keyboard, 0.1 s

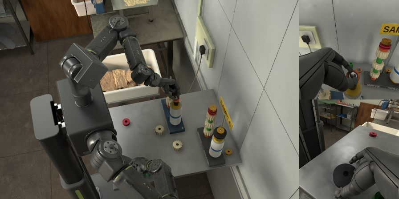R -137 1462 644, -50 85 -17, -33 0 94, 46, tips 13 -1 105, 12 80 106, 5 36 62, -8 34 55, -18 33 50. L 67 1231 904, 40 77 -49, -78 0 -63, 7, tips 14 -25 104, 14 -54 104, 5 -37 60, -9 -34 53, -18 -33 48. Base. Camera 1476, -3 81 59, 100 4 0

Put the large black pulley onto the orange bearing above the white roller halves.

L> f1 x7 thumb 0 -1 0 index 0 1 -1 middle 0 0 -1 ring 0 0 -1
